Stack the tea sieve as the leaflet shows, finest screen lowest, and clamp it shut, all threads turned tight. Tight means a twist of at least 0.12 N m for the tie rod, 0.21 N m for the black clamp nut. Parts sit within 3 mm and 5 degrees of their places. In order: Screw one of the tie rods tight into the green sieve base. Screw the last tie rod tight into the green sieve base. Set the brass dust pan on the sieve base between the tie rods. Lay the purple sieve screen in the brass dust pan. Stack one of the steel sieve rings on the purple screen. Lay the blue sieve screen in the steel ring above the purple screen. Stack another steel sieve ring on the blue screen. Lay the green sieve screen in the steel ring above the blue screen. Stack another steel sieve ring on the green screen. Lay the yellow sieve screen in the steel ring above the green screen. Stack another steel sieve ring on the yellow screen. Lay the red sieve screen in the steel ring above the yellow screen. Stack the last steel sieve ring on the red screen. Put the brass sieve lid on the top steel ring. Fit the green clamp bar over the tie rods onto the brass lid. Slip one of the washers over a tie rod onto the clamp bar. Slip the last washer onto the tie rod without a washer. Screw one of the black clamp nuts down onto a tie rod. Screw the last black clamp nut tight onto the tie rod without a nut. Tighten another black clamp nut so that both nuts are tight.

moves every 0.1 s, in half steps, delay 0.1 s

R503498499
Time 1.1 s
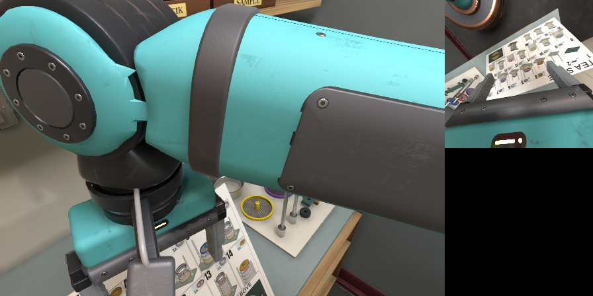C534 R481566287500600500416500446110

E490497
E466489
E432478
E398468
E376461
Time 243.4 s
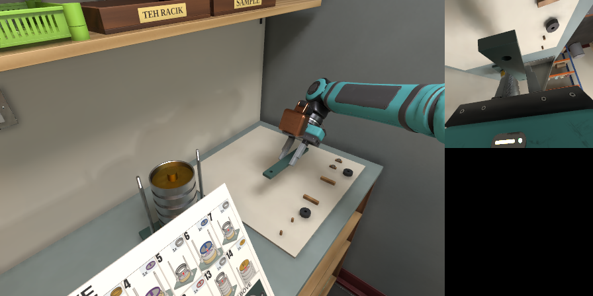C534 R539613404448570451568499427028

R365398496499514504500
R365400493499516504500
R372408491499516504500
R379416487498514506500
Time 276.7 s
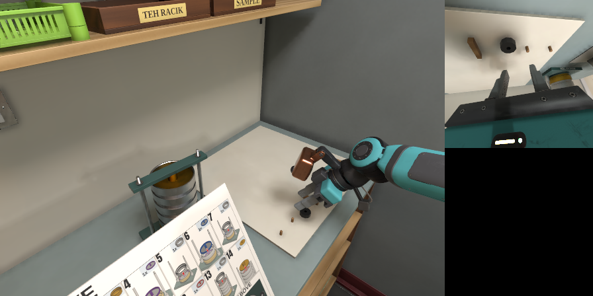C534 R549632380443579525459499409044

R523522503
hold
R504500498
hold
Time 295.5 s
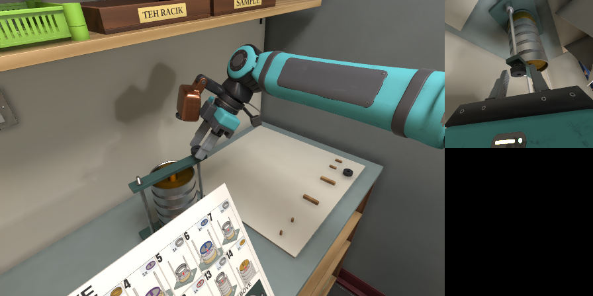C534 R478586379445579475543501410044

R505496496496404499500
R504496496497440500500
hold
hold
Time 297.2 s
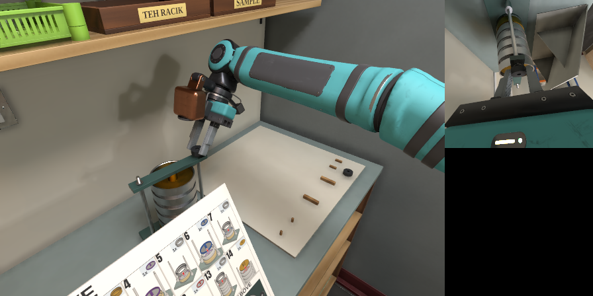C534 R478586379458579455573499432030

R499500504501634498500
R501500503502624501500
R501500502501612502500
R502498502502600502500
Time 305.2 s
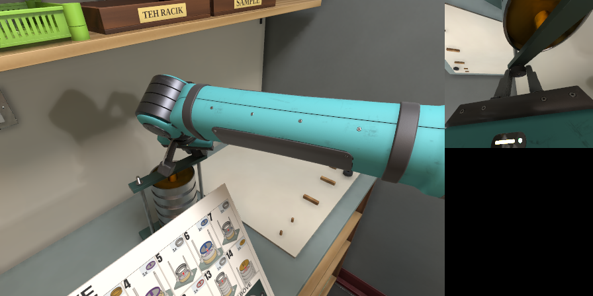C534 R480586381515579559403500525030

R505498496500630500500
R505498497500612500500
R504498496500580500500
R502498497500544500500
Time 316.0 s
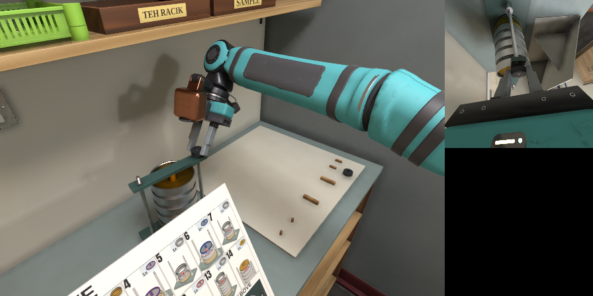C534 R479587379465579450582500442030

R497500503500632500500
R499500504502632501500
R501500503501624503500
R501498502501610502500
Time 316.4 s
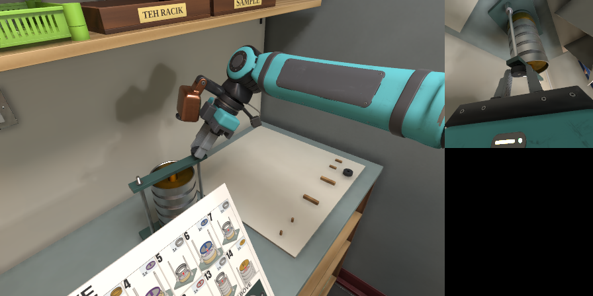C534 R478587380441579485524500403030

R502498502500600502500
R502498502500592500500
R502498501500586502500
R503498501501582502500
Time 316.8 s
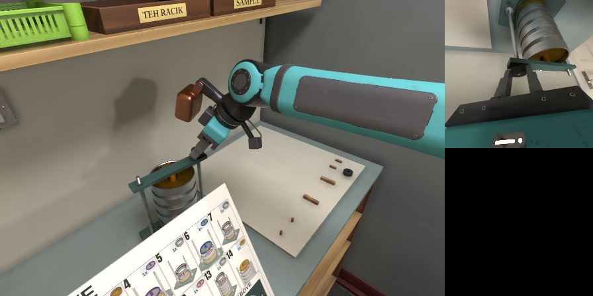C534 R478587380444579523462500407030

R503498501501580502500
R503498500500580500500
R503498500500580500500
R503498500500584500500
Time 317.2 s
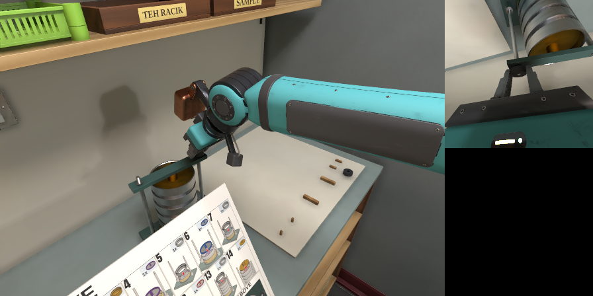C534 R479587381460579547424500435030

R504500501500592500500
R504500500500602500500
R506500500500614500500
R506500499500626500500
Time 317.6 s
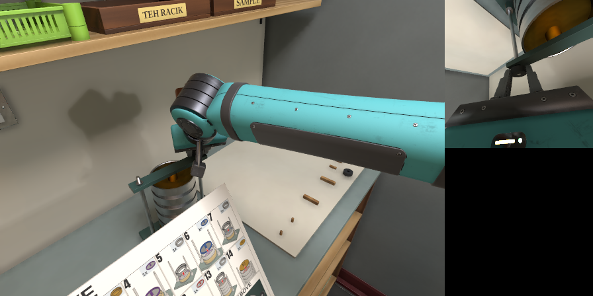C534 R479587381489579560402500482030

R506500498500634498500
R506500497500640498500
R505500496499628498500
R504500495500610500500
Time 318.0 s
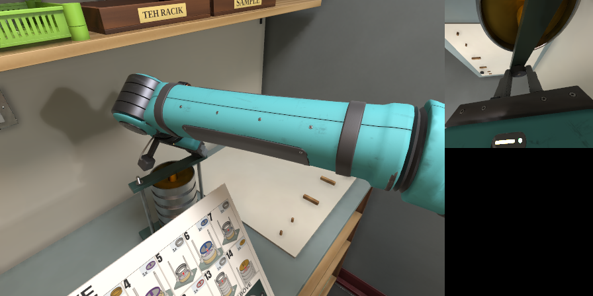C534 R480587381534579551417500555030

R503500497500576500500
R501500498500542500514
R501500498500498500500
R500498500500458500500
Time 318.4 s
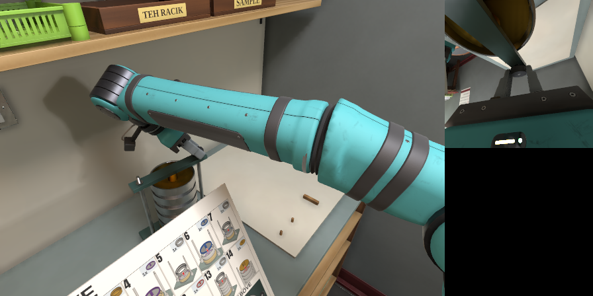C534 R480587381555579528455500589033

R504494502500418500500
R502494501499386502500
R499496502499364502500
R497496500500356503500
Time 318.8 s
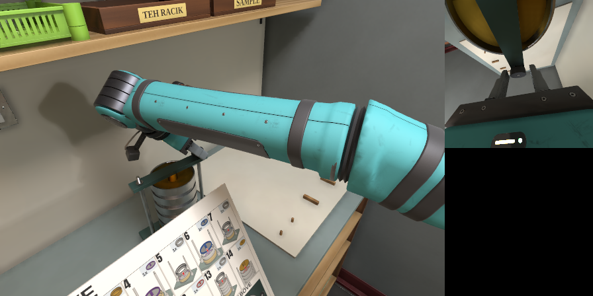C534 R480587381542579545426501567044

R497496499501364502500
R497496499501378502500
R498496498502390502500
R498496498502400504500
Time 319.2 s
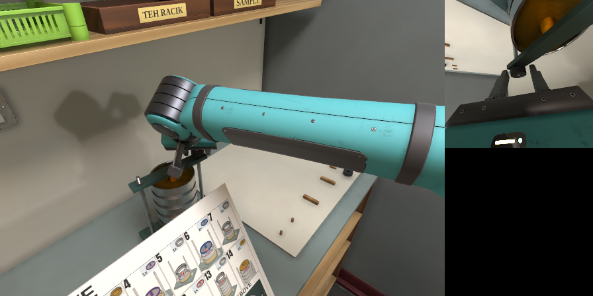C534 R479587381497579561400501494044

R500494498501408504500
R501494498500414504500
R501496498499418502500
R500496497499420502500
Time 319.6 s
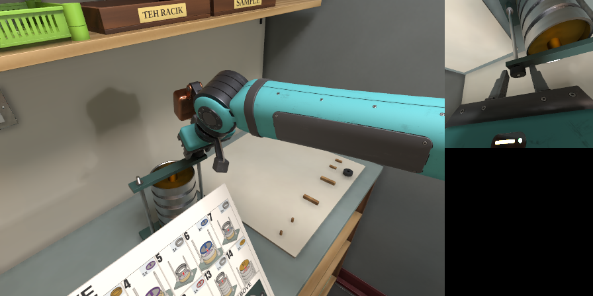C534 R479587381465579550419501442044

R500496497499420501500
R500494497500418503500
R501494497499416503500
R500496496499410503500
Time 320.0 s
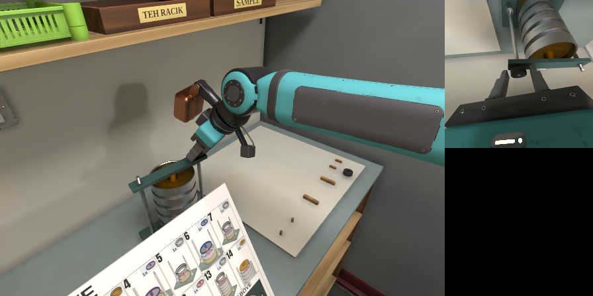C534 R478587380446579528454500411044

R501498496498402501500
R501496496498398502500
R502496496498402502500
R502496496498418502500
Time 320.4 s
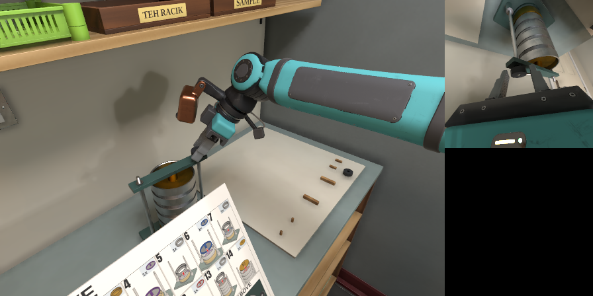C534 R478587380439579496507500400044

R503496497498448500500
R501496496498474499500
R502496496
hold
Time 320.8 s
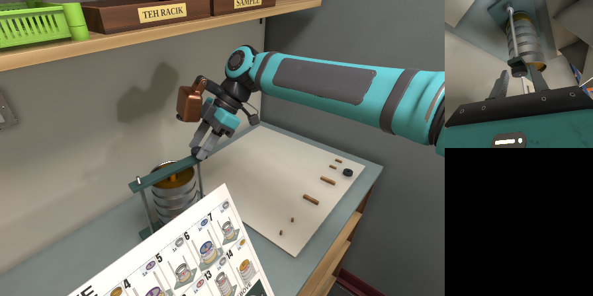C534 R478587380445579474543500410044

hold
hold
hold
R502496496502502501477
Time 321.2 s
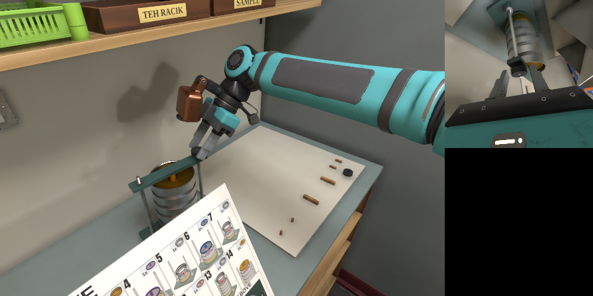C534 R478587380445579473544500410044

hold
hold
hold
R503496499500502500500
R503496499500518500500
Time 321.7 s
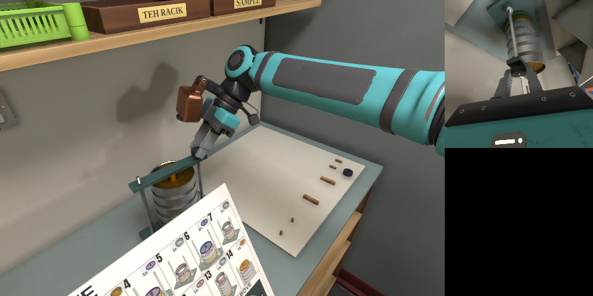C534 R478587379445579474543500410030

R502496501500536500500
R502496501500562500500
R502498501500578500500
R502498501499590502500
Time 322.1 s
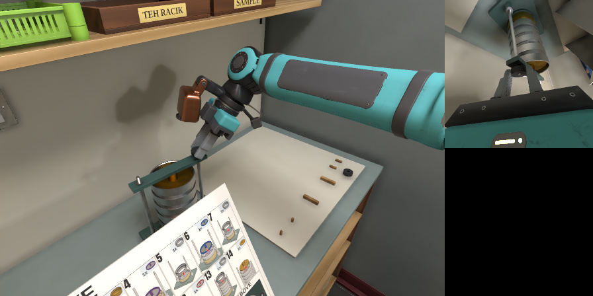C534 R478587380441579484527500404030

R502498502500592502500
R502498502500590502500
R502498502500588500500
R502498501500586500500
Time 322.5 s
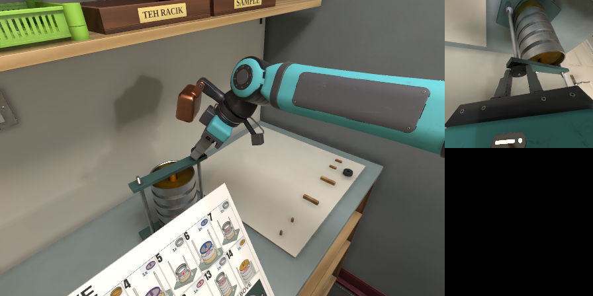C534 R478587380441579516474500403030

R503498501501584502500
R503498501501582502500
R503498500501582502500
R504498499500582500500
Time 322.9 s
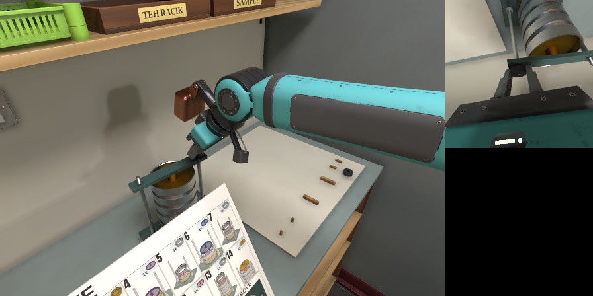C534 R479587381455579542431500427030

R504498498500586500500
R506498499500590500500
R505498498500594500500
R504498499500594500500
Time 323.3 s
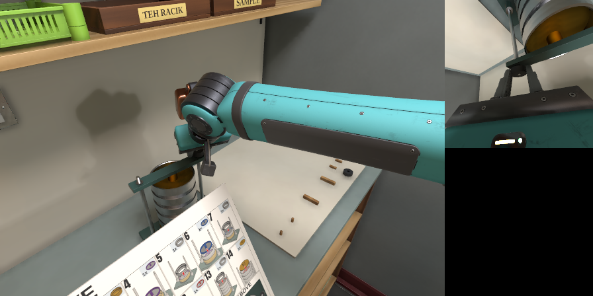C534 R479587381481579559405500469030

R504498499500594500500
R504498498500594500500
R504498498500596500500
R503498497500596500500
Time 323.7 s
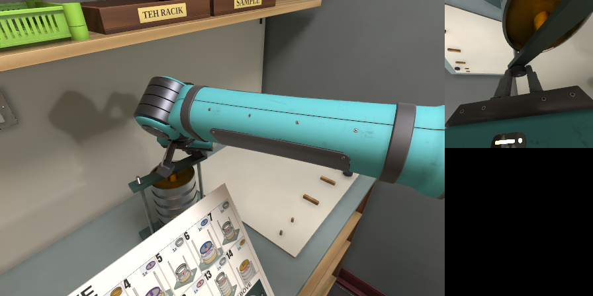C534 R480587381515579560403500524030

R505498496500594500500
R504498495500590500500
R502498496500578500500
R501498496500562500500
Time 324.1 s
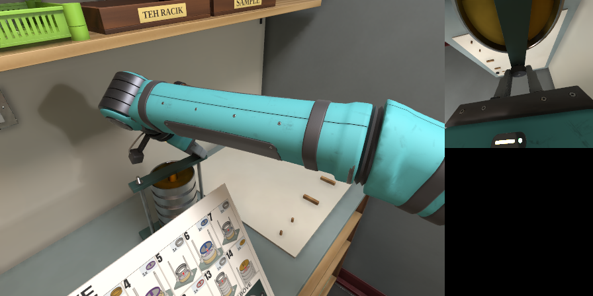C534 R480587381544579543430500571030

R501498496500538500500
hold
hold
hold
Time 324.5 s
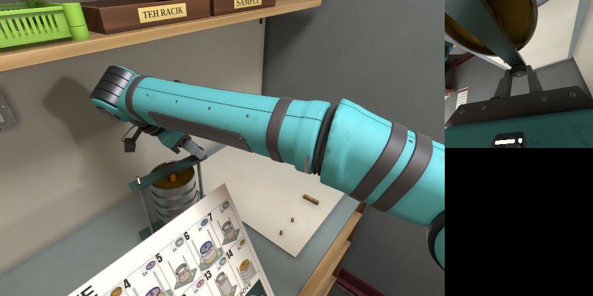C534 R480587380554578530452500588030

R501498498499500502516
hold
hold
hold
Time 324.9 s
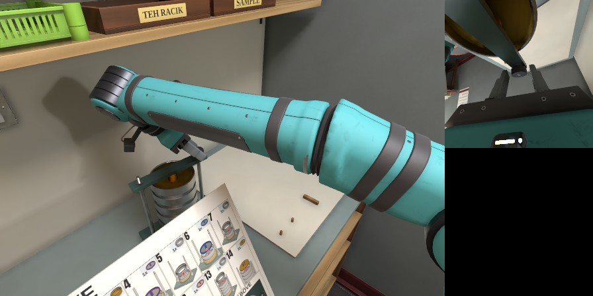C534 R480587380554579529452500588046

hold
R504490500
R505480503500498500500
R519480511500490500497
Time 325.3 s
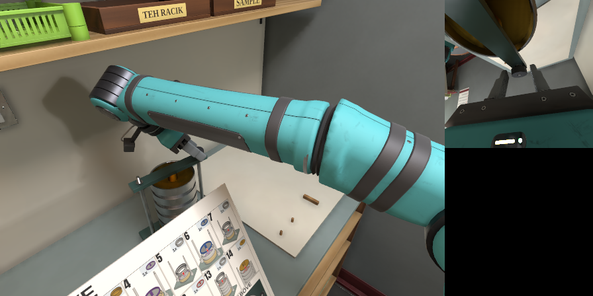C534 R480587380554579529452500588046

R537490520500480500500
R565510532502468501500
R588524540502456501500
R611540546502444501500
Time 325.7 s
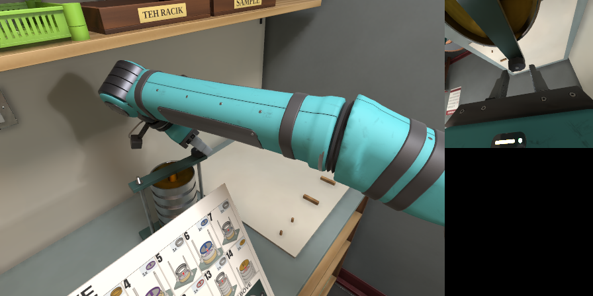C534 R485586383551579534444500583043

R627550548500434500500
R638560551500430500500
R643562549501428501500
R644562550501428502500
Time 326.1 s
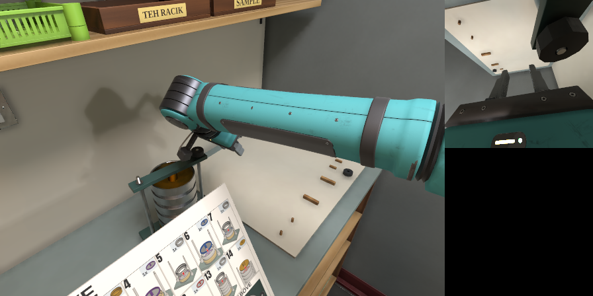C534 R505594392536579550419501558043

R643562550501428502500
R642560550501428502500
R639558549503428501500
R629552544502434502500
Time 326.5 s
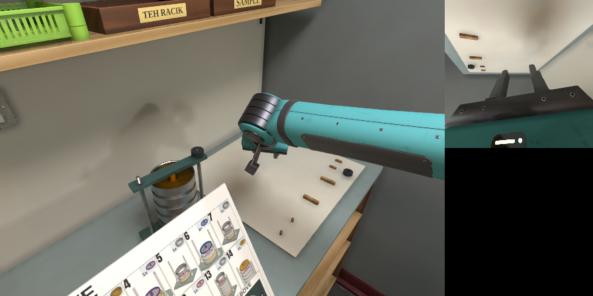C534 R529605401512579559402500520043

R616546538502440502500
R604540535502448500500
R595536532502452500500
R590534530502454500500
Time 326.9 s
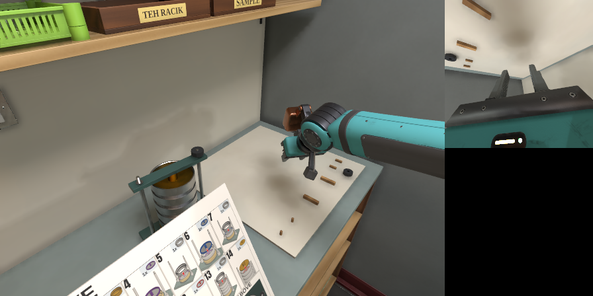C534 R549614408489579560402500482043

R588534528502454500500
R587536528502454501500
R590536528503454499500
R591536528501454498500
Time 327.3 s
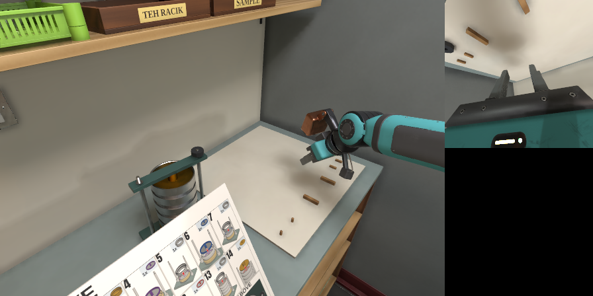C534 R564620413473579555410499456043

R594536529501452498500
R607542530500444500500
R617546535500440500500
R616546533500440500500
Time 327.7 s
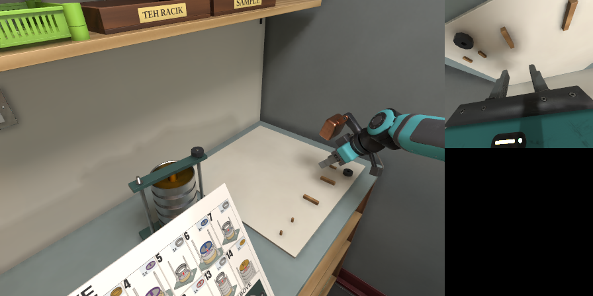C534 R581627418459579545426500433043

R602540529500448500500
R577530519500460500500
R553520511500472500500
R526510506
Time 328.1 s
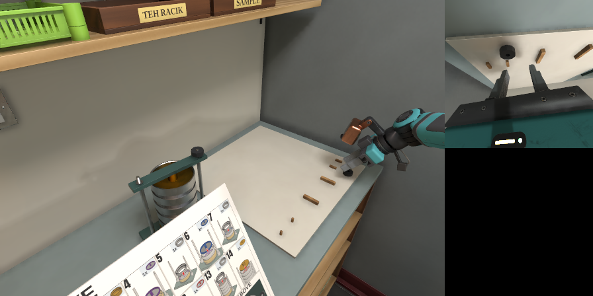C534 R599634424446578530451500413043

hold
hold
hold
R498512496
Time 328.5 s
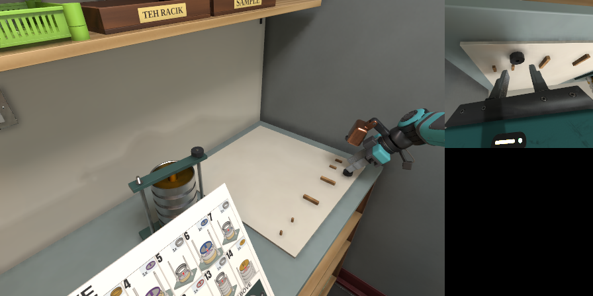C534 R602636425444579527457500410043

R498528496
R498540496
R500538496
R501524497
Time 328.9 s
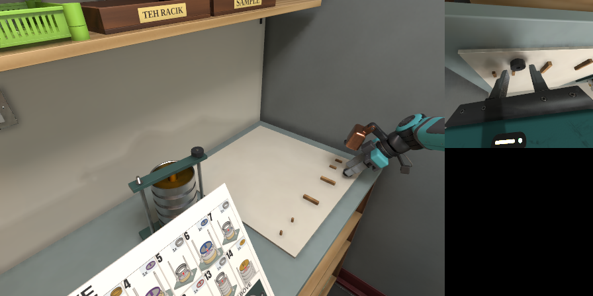C534 R602641425444579527457500410043

R501510497
hold
R498498496500500500460
R498498496500500500460
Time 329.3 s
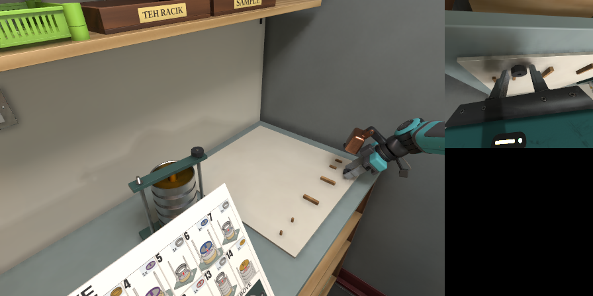C534 R602644425444579527457500410043

R499496498500500500460
R499496498500500500490
R499496498502500499490
R499498498502500499490
hold
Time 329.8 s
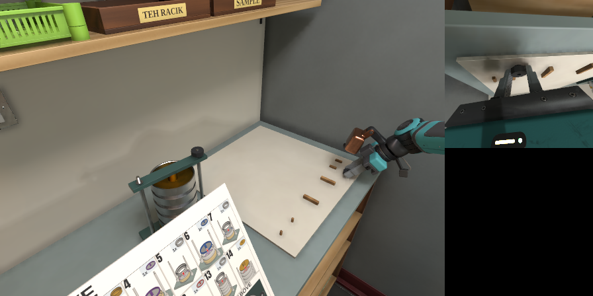C534 R602643425444579527457500410030

hold
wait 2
R498482496
R495470494500498500500
R481460487500496500500
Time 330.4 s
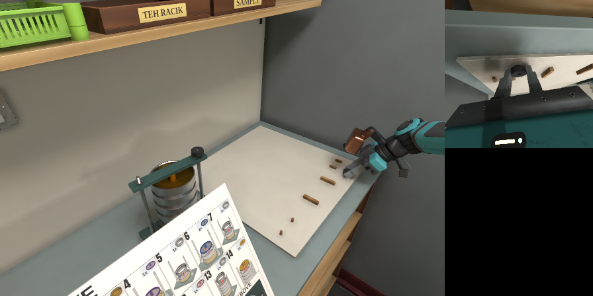C534 R602643425444579527457500410030

R462458481500494500500
R435452469500490500500
R413446459500486500500
R391436448500482500500
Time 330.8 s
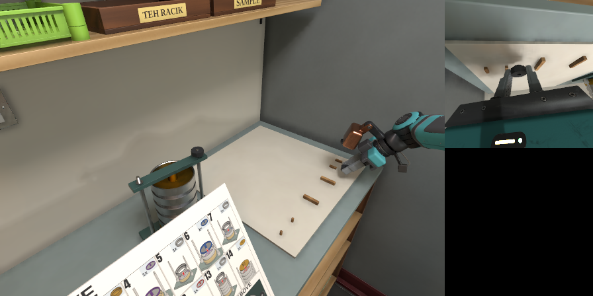C534 R597637422444579525459500409030

R378430441500480500500
R370426437500478500500
R367426435501478502500
R366428434501478502500
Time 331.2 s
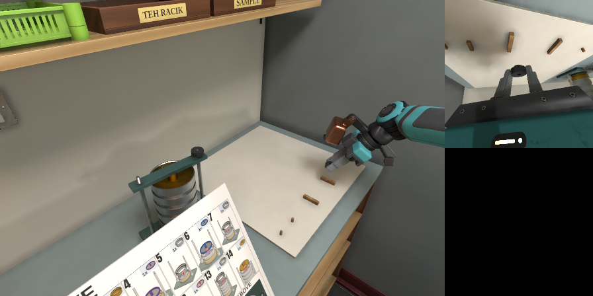C534 R577626413442579519470501405030

R364430432499478502500
R365430431499478502500
R364432431498478502500
R363434430500478502500
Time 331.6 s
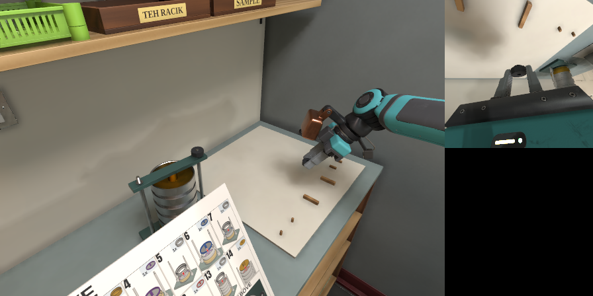C534 R554614402440579511482500402030

R362436430500478502500
R363440430500476502500
R363442428498476502500
R362444427498476502500
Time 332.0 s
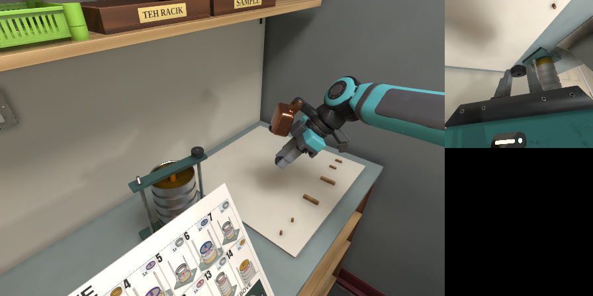C534 R531603390439579504495501400030

R361446426500476502500
R361450427500476502500
R365452431500478502500
R375458437498480502500
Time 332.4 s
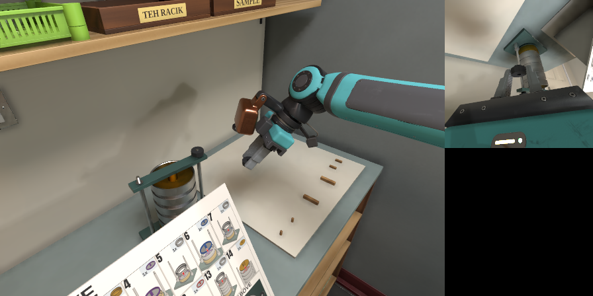C534 R507595378439579495509501400030

R386464442498482502500
R392468450498482502500
R393468453500482502500
R386470457500482502500
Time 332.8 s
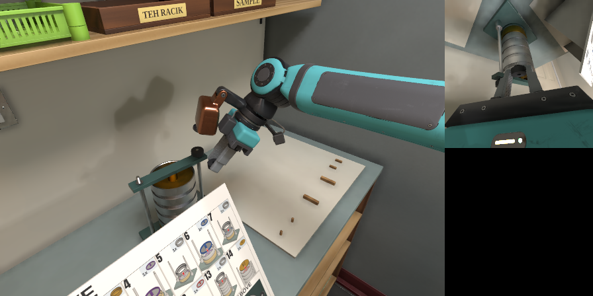C534 R487588368440579488520500402030

R383470456500482502500
R386472460500484500500
R400476465500486500500
R422482475499490502500
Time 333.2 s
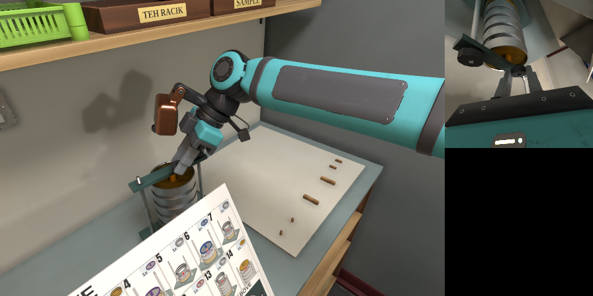C534 R467583361442579482530500405030

R447486482499492502500
R472490490
hold
hold
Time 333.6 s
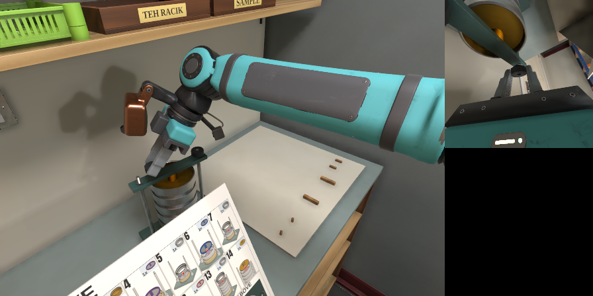C534 R456581357443579479535500406030

hold
hold
hold
R504496501
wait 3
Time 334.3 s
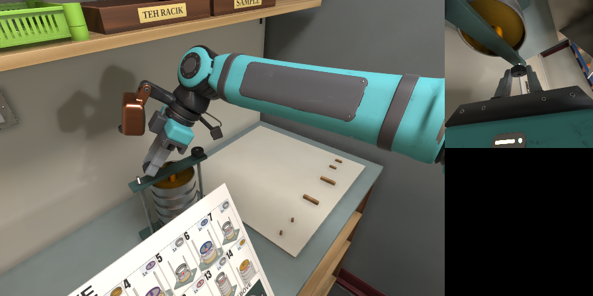C534 R455581357443579479535500406030

hold
R493496495
R480496490
R469496486
R465496485
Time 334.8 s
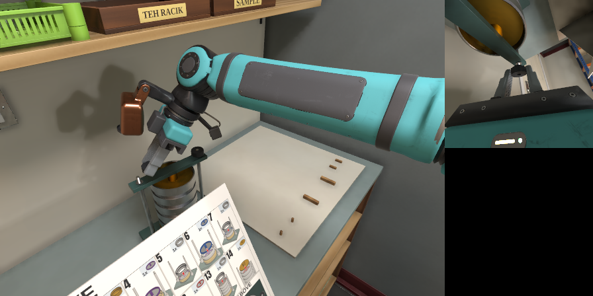C534 R454581357443579479535500406030

R473500488
R484504492
hold
hold
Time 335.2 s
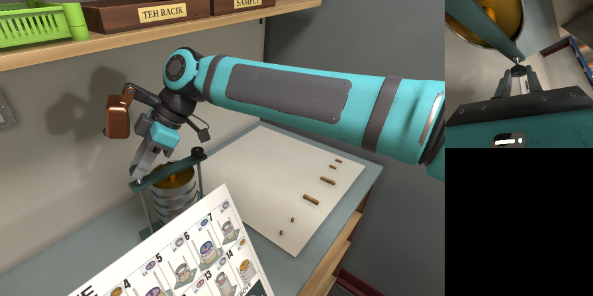C534 R448581355443579479535500406030

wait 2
R502498501
hold
R500500500
R503502499
